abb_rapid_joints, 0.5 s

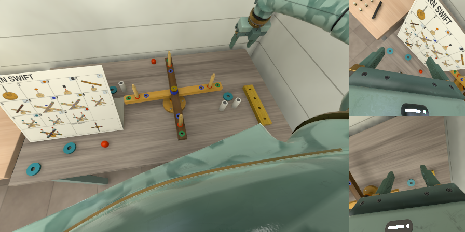R joints 77 69 -81 77 102 -82 -127, 518 -524 224, 25 -8 -97, -33 -95 0, 70. L joints 67 81 -59 132 94 -104 -78, 419 383 332, 47 18 -86, 35 -94 -1, 110. Torso joints 420. Base. Camera 100 -25 638, 43 -18 -89, -39 -92 0
T_ROB_R: MoveAbsJ [77.3,68.6,-81.2,77.3,101.9,-81.8,-127.1], vmax, fine, tool0;
T_ROB_R: g_MoveTo 69.6;
T_ROB_L: MoveAbsJ [67.5,81.3,-59.4,132.4,94.3,-103.8,-77.5], vmax, fine, tool0;
T_ROB_L: g_MoveTo 110.0;
Set_torso [420.4];
Set_base [0.0,0.0,0.0];

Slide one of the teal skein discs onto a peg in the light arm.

T_ROB_R: MoveAbsJ [65.7,73.7,-87.6,88.5,88.8,-62.0,-125.0], vmax, fine, tool0;
T_ROB_L: MoveAbsJ [67.5,81.3,-59.4,132.4,94.4,-103.9,-77.5], vmax, fine, tool0;
Set_base [0.0,-0.1,0.0];
